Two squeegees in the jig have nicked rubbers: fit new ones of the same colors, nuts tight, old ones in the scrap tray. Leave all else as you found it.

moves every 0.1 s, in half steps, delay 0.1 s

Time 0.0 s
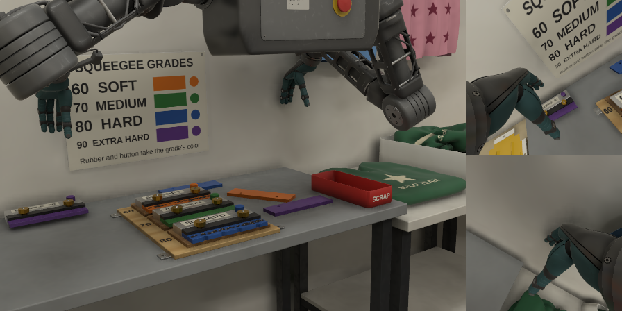C512 R549542640500600499449501586096t515488623i521606624m504606625r487607622e609538558 L401540528499600501551501414096t515512623i521394624m504394625r487393622e432499417

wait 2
Li501500500r500511501
Li502500500m501500500r500542494
Li502500500m502500500r502563467
Lr503549448
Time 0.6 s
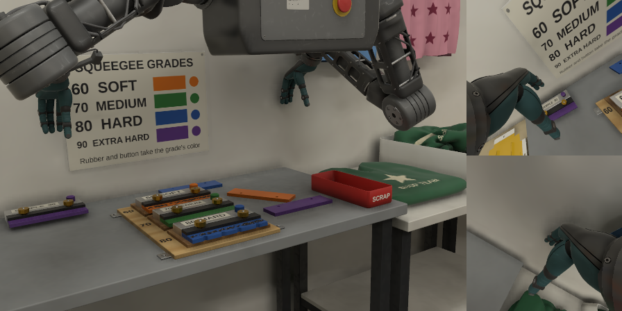C512 R549542640500600499449501586096t515488623i521606624m504606625r487607622e609538558 L401540528499600501551501414096t515512623i523395624m505394625r487425619e432499417

Lr502521458
Lr501502478
hold
Lr500499496
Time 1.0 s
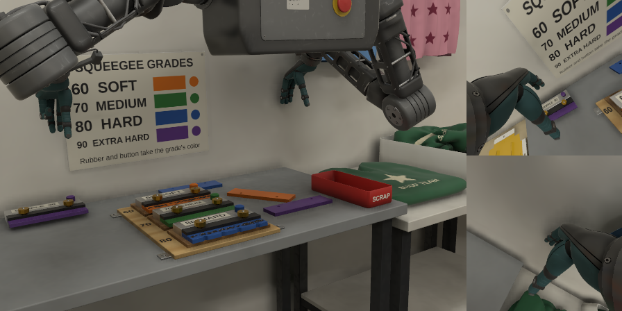C512 R549542640500600499449501586096t515488623i521606624m504606625r487607622e609538558 L401540528499600501551501414096t515512623i523394624m506394625r490460568e432499417

hold
Ri501500500r500489501
Ri502500500m501500500r500458494
Rm502500500r502437467
Rm502500500r503452448
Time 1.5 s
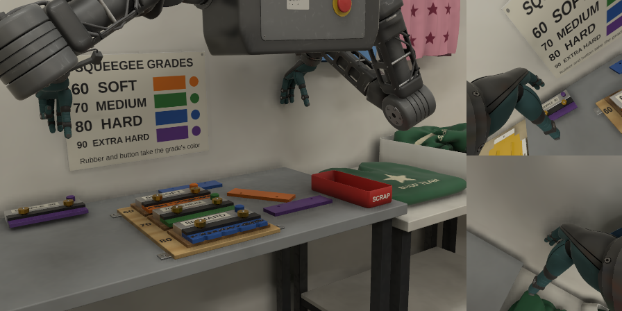C512 R549542640500600499449501586096t515488623i522605624m504606625r487588622e609538558 L401540528499600501551501414096t515512623i523394624m506394625r490460566e432499417

Ri501500500
Rr501497481
Rr500499493
Rr500500495
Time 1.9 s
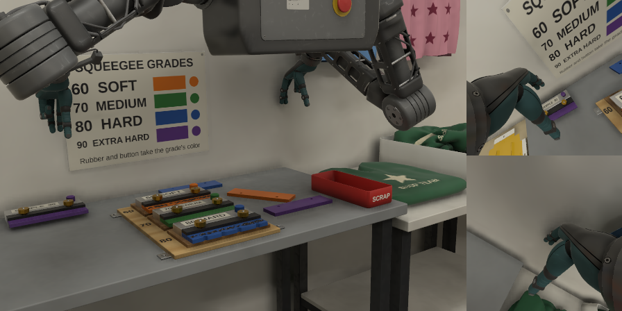C512 R549542640500600499449501586096t515488623i524605624m506606625r490540571e609538558 L401540528499600501551501414096t515512623i523394624m506394625r490460566e432499417

R500494500r500501497 L500494500
R500480500e500482500 L500482500e500482500
R500462500e500464500 L500464500e500464500
R500450500e500452503 L500448500e500452500
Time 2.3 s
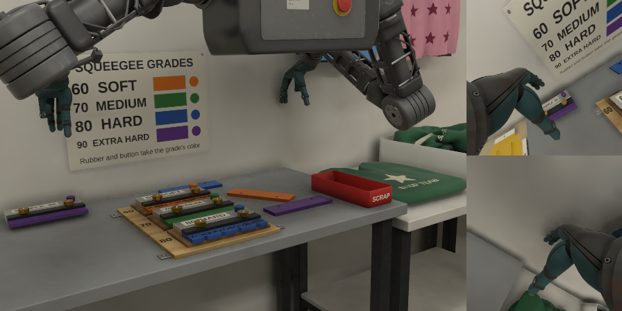C512 R549540640500600499449501586096t515488623i524605624m506606625r490540566e609537559 L401539528499600501551501414096t515512623i523394624m506394625r490460566e432498417

R500448500e500454506 L500446500e499454502
R500450500e499454504 L500450500e499456502
R500454500e500454500 L499454502e500456500
R500464500e501456493 L500464500e500454500
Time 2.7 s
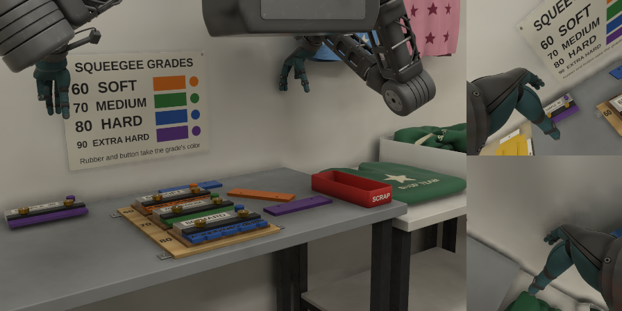C512 R549530640500600499449501586096t515488623i524605624m506606625r490540566e609528559 L401529528499600501551501414096t515512623i523394624m506394625r490460566e432489418

R500478500e501466490 L500478500e501464498
hold
hold
hold
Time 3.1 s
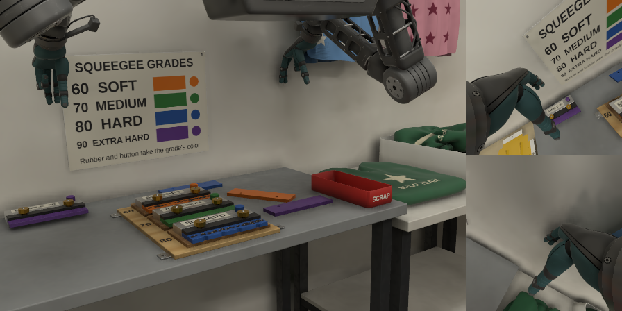C512 R549525640500600499449501586096t515488623i524605624m506606625r490540566e609521558 L401524528499600501551501414096t515512623i523394624m506394625r490460566e432482417

hold
hold
hold
R497502495500498500500t500511501i500485501m500488500 L506506500500502500500t500489501i500515501m500512500e507508501
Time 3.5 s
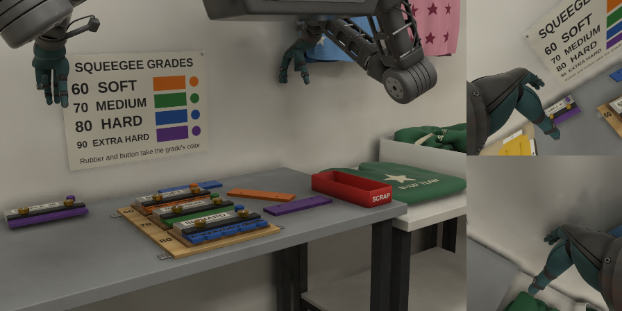C512 R549525640500600499449501586096t515488623i524605624m506606625r490540566e609521558 L401524528499600501551501414096t515512623i523394624m506394625r490460566e432482417

R492508488500496500500 L514516502500506500500e514518502
R481522470500490500500t500514501i500488500m500488500 L535538506500512500500t500486501i500512500m500512500e524526502
R471534454500484500500t500512500i500489500m500488500 L555558510500520500500t500488500i501511500m500512500e521518500
R461542438500478500500t500512500i500488500m500488500 L570576510498526499500t500488500i501512500m500512500
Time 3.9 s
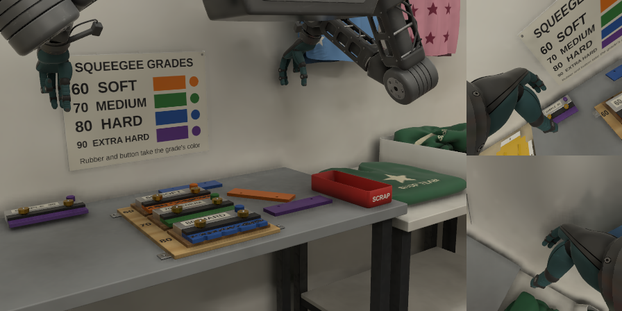C512 R547527637500600499447501585077t515500624i524590625m506594625r490540566e610521556 L404527528499600501548501412077t515500624i523410625m506406625r490460566e435485418

R458546432500476500500t500512500i500489500m500488500 L576586509498530499500t500488500i500511500m500512500
R456546431500476500500t500511500i500488500m500488500 L579588512500530500500t500489500i500512500m500512500
R456548431500476500500t500510500i500495500m500488500 L585588512501532498500t500490500i500505500m500512500
R455548430499474502500t500509500i500494500m500495500 L597586503501540498500t500491500i500506500m500505500
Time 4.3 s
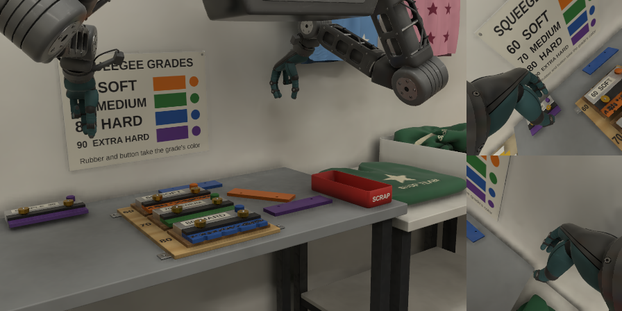C512 R539536624501600500434501575047t515515625i524575626m506578625r490540566e612521547 L419543531499600500530500405047t515485625i524425626m506422625r490460566e436487418

R455548430499474502500t500503500m500495500 L609580493500550497500t500497500m501504500
R455548430500476500500t500503500 L617564476498560499500t500497500e450466510
R456548431502476501500t500507499i500496499m500495499r500500499 L619546465501564498500t500493499i499504499m500505499e430452517
R455548430500476503500t500501500i500499500m500499500r500500499 L614530455501566498500t500499500i500501500m500501500
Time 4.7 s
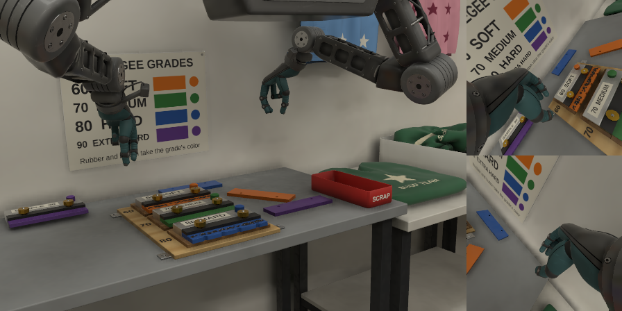C512 R530545610501600500422501563033t515522625i524570626m506570626r490540566e614520539 L440559530500600499498499400033t515478625i524430626m507429625r490460566e432485419

R456548431499474502500t500499500i500501500m500501500r499500500 L612522451500566497500t500501500i500499500
R456546431500474500500t500498500r500500501 L610516454498566499500t500502500
R455546433500476500500 L607516454501564498500
R457548430500476500500 L608516453501564498500
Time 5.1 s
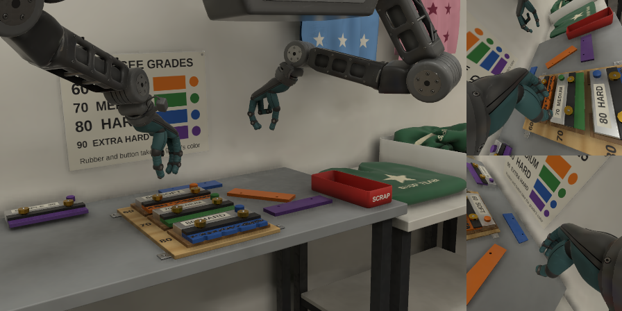C512 R521555596500600500412500548030t515524624i524569625m506569625r490540566e615519535 L463565521499600500454499411030t515476624i524431625m507431625r490460566e419479425

R456546431500476500500e490504487 L608516453500564497500
R458546432500476500500e486504488 L607516457498564499500
R459544437499478502500e485506493 L603516459500562497500
R467536449499482502500e488504498 L584512466500550497500
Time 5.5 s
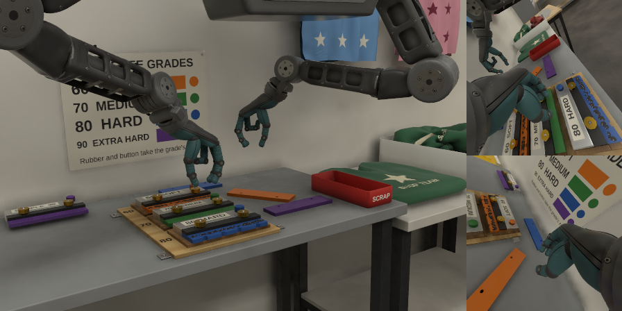C512 R512564582501600500406500533030t515524624i524570625m506570625r490540566e613519533 L484569512499600500420500439030t515476624i524430625m507431625r490460566e419485430

R477524465500486500500 L558508475498536499500
R486512483 L529502488498518499500
L511502496
R498500499 L502500501500500500500
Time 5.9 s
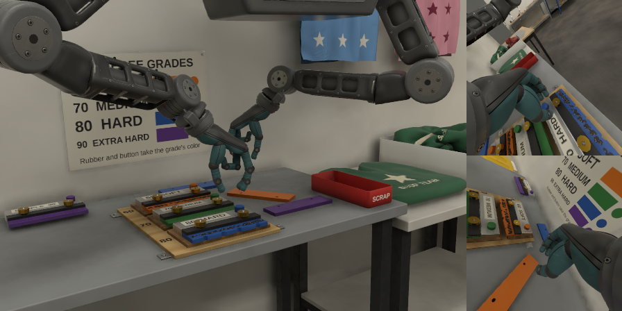C512 R507570575500600500403500523030t515524624i524570625m506570625r490540567e612520532 L497571506500600500407500463030t515476624i524430625m507431625r490460566e423493432

hold
hold
hold
hold
B500504502
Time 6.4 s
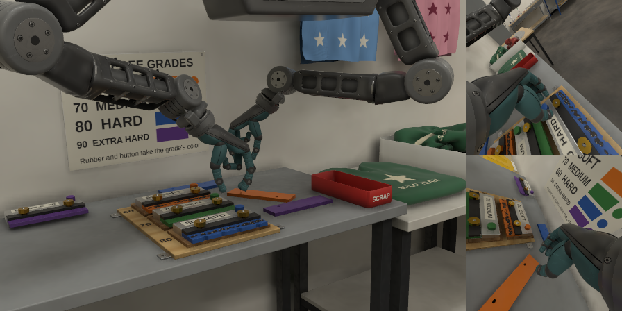C512 R506570574500600500403500523030t515524624i524570625m506570625r490540566e611520532 L497571506500600500407500463030t515476624i524430625m507431625r490460566e423493432

B500516507
L497500497 B500533515
B500547521
B501552523
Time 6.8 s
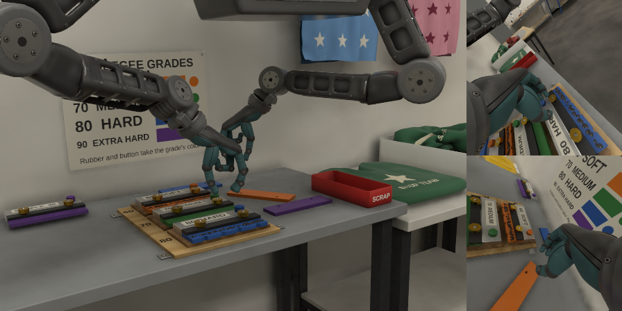C512 R498570570500600500402500521030t515524624i524570625m506570625r490540567e606520531 L491571502500600500408500460030t515476624i524430625m507431625r490460566e419493428

B502547521
R503500503 B502534515
hold
hold
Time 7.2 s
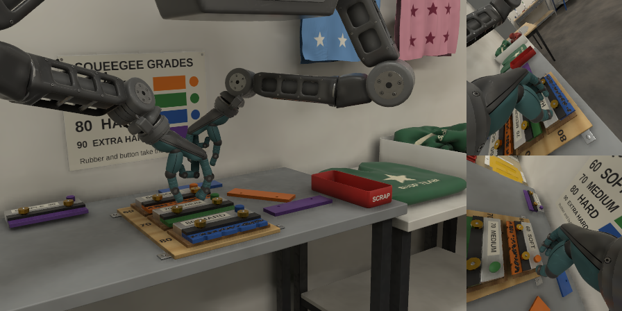C512 R479570559500600500401500515030t515524624i524570625m506570625r490540567e588520526 L475571491500600500410500456030t515476624i524430625m507431625r490460566e408493412

hold
hold
hold
hold
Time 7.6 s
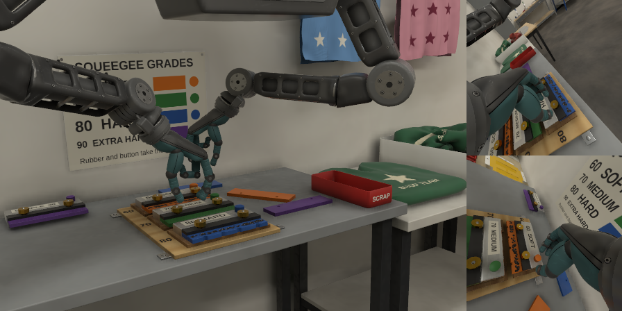C512 R480570560500600500401500516031t515524624i524570625m506570625r490540567e588520526 L476571491500600500410500456030t515476624i524430625m507431625r490460566e407493412

hold
hold
E498500
E484500
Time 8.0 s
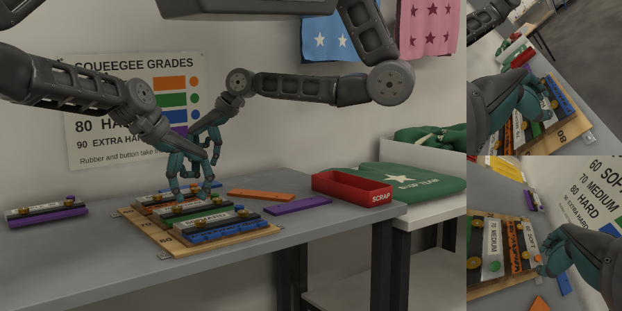C512 R480570560500600500401500516031t515524624i524570625m506570625r490540567e588520526 L476571491500600500410500456030t515476624i524430625m507431625r490460566e407493412

E461500
E444500
E445500
hold
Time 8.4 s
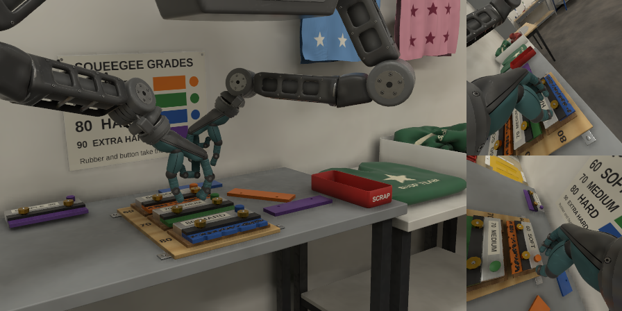C512 R480570560500600500401500516031t515524624i524570625m506570625r490540567e588520526 L476571491500600500410500456030t515476624i524430625m507431625r490460566e407493412

hold
hold
hold
hold
hold
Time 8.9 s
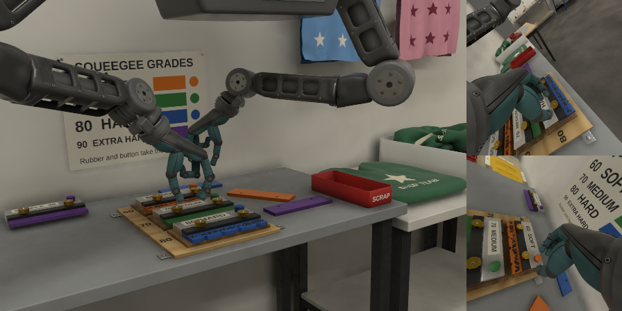C512 R480570560500600500401500516031t515524624i524570625m506570625r490540567e588520526 L476571491500600500410500456030t515476624i524430625m507431625r490460566e407493412

hold
R498502499500492500500 L502504501500512500500
R497504498500480500500 L506512501500528500500
R495508497500450500500 L513524506502558501500
R492512493500422500500e497498625 L519532507503582499500
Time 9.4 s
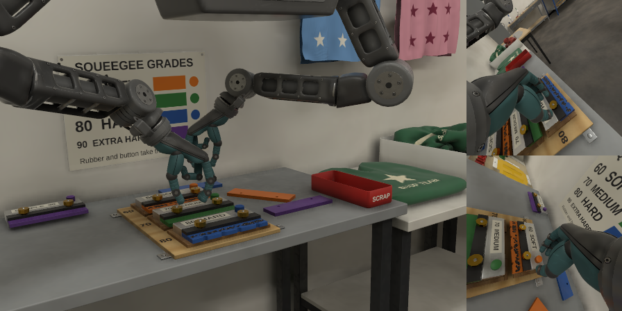C512 R479570559500600500400500507031t515524624i524570625m506570625r490540567e588520529 L476572491500600500405500467030t515476624i524430625m507431625r490460566e407495414

R491516492501400498500e477498643 L518532509501582498500
R487518490498390499500e450498633 L513524506500564500500
R487520487498384499500e427500617 L507512500500534500500
R485518486497384501500e410500595 L503504499500514500500
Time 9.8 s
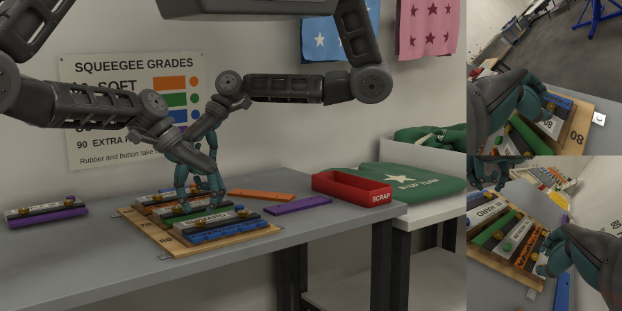C512 R478573558501600501413501450031t515524624i524570625m506570625r490540567e584520554 L480578493500600501401500513030t515476624i524430625m507431625r490460566e408507427

R484518484497384501500e396500575
R485518486498386499500e391498561
R487516490498400499500
R491512492498422499500
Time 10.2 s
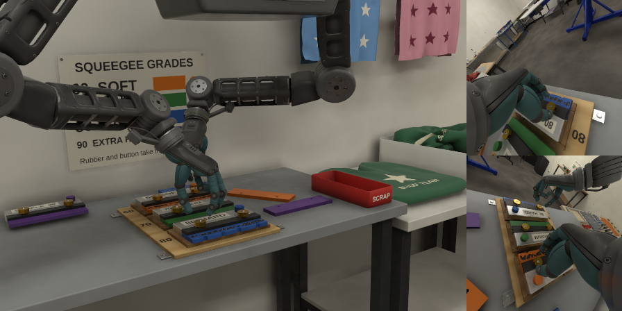C512 R475577555500600501484501401031t515524624i524570625m506570625r490540567e565520570 L480578492500600501402499520030t515476624i524430625m507431625r490460566e408508429

R495506492498454499500
R498504496500478500500
hold
hold
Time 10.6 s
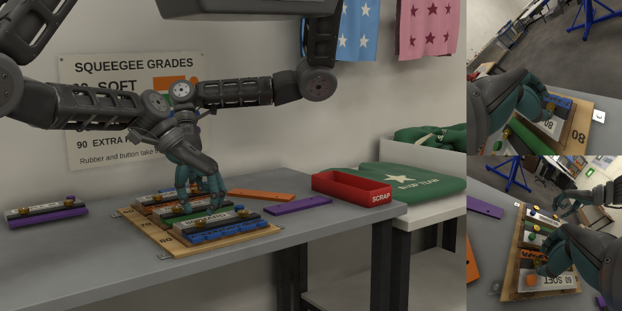C512 R474579554500600500514500401031t515524624i524570625m506570625r490540567e554519575 L480578492500600501402500519030t515476624i524430625m507431625r490460566e408508429

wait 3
L499500502
R500502500 L499504502
R500512500 L499514502500498500500
R501522498 L500522500t500495500i500505500m500505500
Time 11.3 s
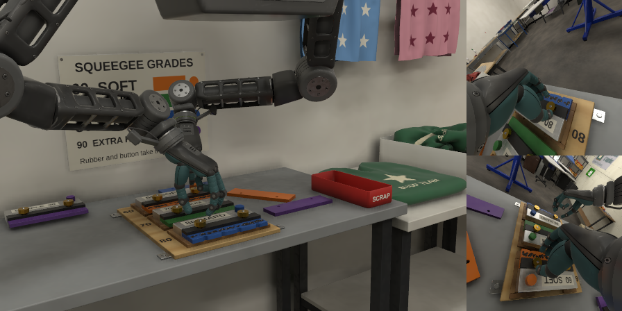C512 R474579554500600500514500401031t515524624i524570625m506570625r490540567e554519575 L480579493500600501402500519030t515476624i524430625m507431625r490460566e408508429

R501528498 L500528500
R500528500 L500528500i500505500m500506500
R500520500 L500520500t500496500i500505500m500505500
Lt500499500m500503500
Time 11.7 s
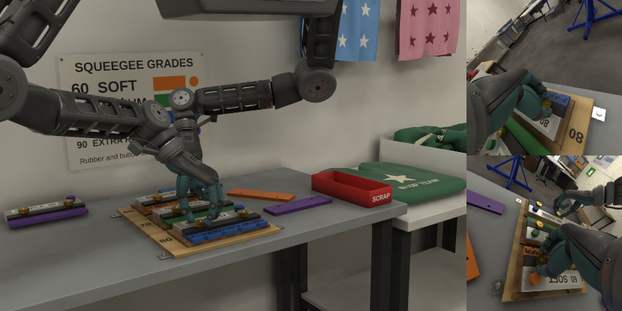C512 R474584554500600500514500401029t515525624i524570625m506570625r490540567e553520574 L480584493500600501402500518020t515472624i524436625m507436626r490460566e409509430

Lt500494498i500502499m500503498
R499500502501504498500 L500502500499496502500t501487496i499504498m499505497r500500497
R499500502501524498500t500498501 L498502499499478502500t502482494i499507497m499508496
R499500502500548500500 L500500500500452500500t502483495r500500497
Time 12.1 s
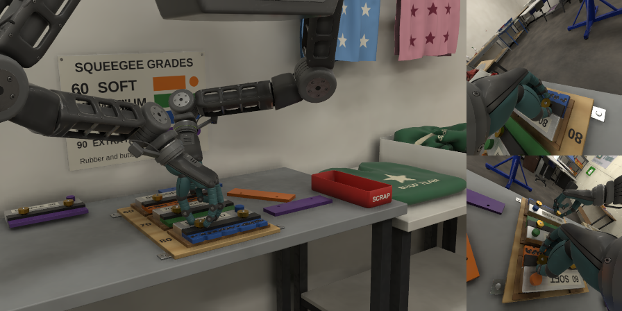C512 R474585554501600500512500401029t515526624i524570625m506570625r490540567e553520573 L480584493499600501401499516017t515470624i524437625m506438625r490459564e409509430

R502502501500580500500 L500500500500418500500i499508498r500500497e519462425
R502500501500604500500 L502500501500394500500m500509497
R503500499500612500500t500498500 L503500499500388500500r500500497e567452396
R501500498500608500500t500500499e585506421 L503500499502394501500r500499497
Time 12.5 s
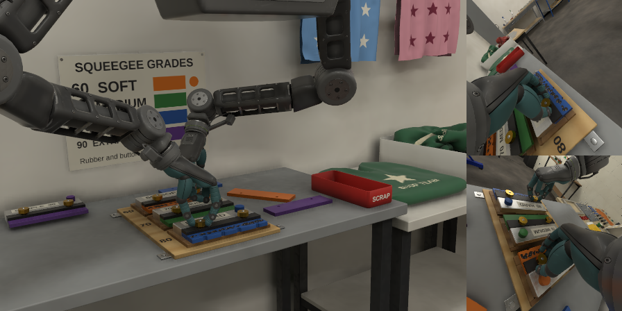C512 R474585554502600500455501411031t515524625i524570625m506570625r490540567e565522568 L480585493499600500409499459017t515470624i524438625m506438625r490459561e413503417

R500500500502606501500 L503500499502396501500e612458411
R501500498502608501500t500501500 L503500499502392501500t502483495i498506498r500499498e636456421
R499498497502606501500e543506363 L502498501502392501500e665454436
R499498497502600501500 L502498501502400501500e693450455
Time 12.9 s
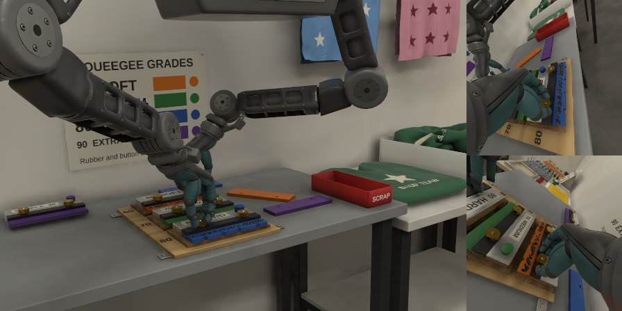C512 R474585554502600499407501464031t515524624i524570625m506570625r490540567e580523550 L480585493500600500459500409017t514470624i523439625m506438625r490458557e433495400

R498500499502594501500t500502500i500498500m500498500 L502500501502406501500t503483495i499506498r500499499e698448481
R499500502502584501500t500505500i500495500m500495500 L502500501499416502500e652460500
R500500500503572499500t500505500i500495500 L502500501499428502500e590480510
R500500500503564499500t500505500i500495500m500495500e464478389 L501500503499436502500e553496513
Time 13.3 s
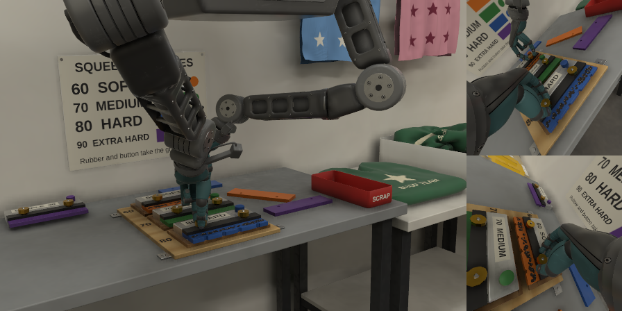C512 R474585554501600498403501525024t515527624i524566625m506566625r490540567e580523520 L480585492500600500519500402017t514469624i523438625m506437625r490457556e468485394

R498500499503562499500t500502500i500498500m500498500e469482420 L501498503502438501500e546502516
R500500500503562499500t500505498i500498499m500498499r500500499e471484440 L501500503500438500500t502487496i499505498m500507497e544504520
R498500499501560498500t501512496i499495498m500495497r500500497e466484447 L501500503500440500500t502490497i500504499m500505498e534512521
R498498499500526500500t502517494i498492497m500492496e500502504 L500498504500472500500t501495499i500502500m500503499e481524508
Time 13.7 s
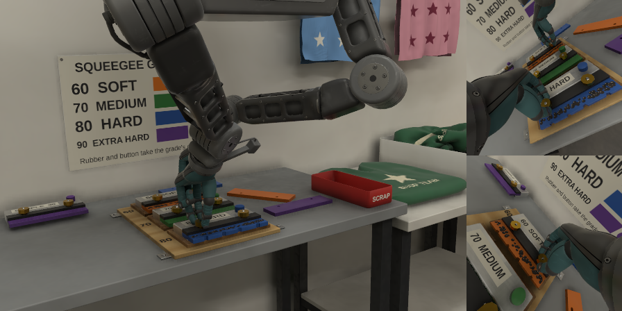C512 R474585553501600499422501563018t514530624i524564625m506564625r490540566e574519502 L480585492500600500558500419017t515470624i523438625m507437625r490457556e477485397

R497498501502482501500t503515495r500500497e545522588 L500498504502518501500t500501500i500499500m499500500e412536491
R500498504502442501500t503515495i499491497m500492497r500500497 L500500504500558500500t500502500i499498500m500498500e355540485
R498498503500420500500i499491498r500500497 L499500502500580500500t500504500i500495500m500496500
R497498501498408499500r500500497 L497502498500590500500m500496500e337524507
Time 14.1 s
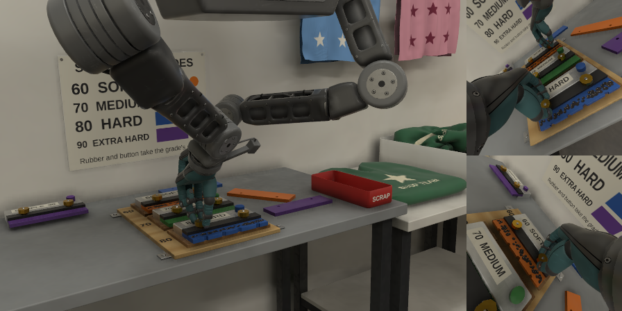C512 R474585554501600500413501550016t516532623i524563625m506563624r490540562e579521514 L480584493499600501545501411022t515473624i523436625m506436625r490457556e464491396

R497496501497402501500r500500497 L498500499500598500500i500497500m500497500
R497498501497396501500 L499500502500604500500i500498500m500497500r500502504
R499498502497398501500t500516495m500494498r500501498 L497500501498602499500t500501500r500501505
R499498502497402501500 L496502500498596499500r500501505e361510575
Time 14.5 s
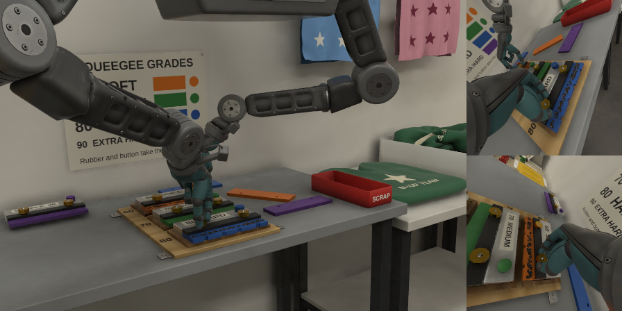C512 R474585554501600501401501485016t516531624i524563625m506562624r490540558e585520551 L480584493499600501479501402028t515475624i523432625m506431625r490459559e431496401

R500498500497406501500 L497502498499592497500r500501505e398506569
R500498500497408501500r500501499 L501500498499590497500r500501505e423508566
R500498500498410499500e434492556 L499498502501590498500e432514574
R498498499498408499500 L501498503501592498500
